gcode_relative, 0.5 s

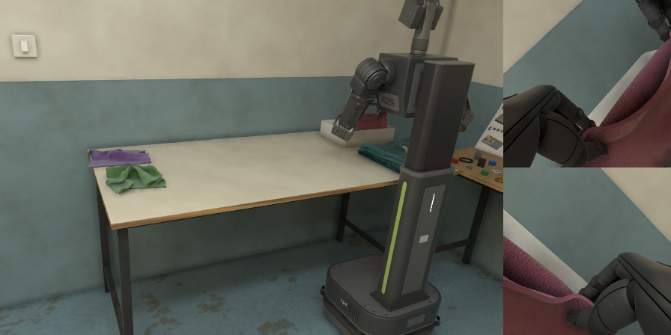R 509 -291 158, 34 0 -94, 94 0 34, 6, tips 16 23 105, 19 41 105, 6 42 107, -11 39 103, -23 40 92. L 508 -121 157, 34 -11 -93, -89 28 -36, 5, tips 17 -24 105, 19 -42 105, 2 -40 106, -11 -39 102, -23 -39 92. Base. Camera -1194 1364 658, 83 -43 -36, -44 -90 6

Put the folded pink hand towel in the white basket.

T1 G91 G1 X20.0 Y0.0 Z-15.7 A-0.3 B2.4 C0.0 S0.0
T2 G91 G1 X20.0 Y0.2 Z-16.2 A1.9 B3.0 C2.5 S0.3
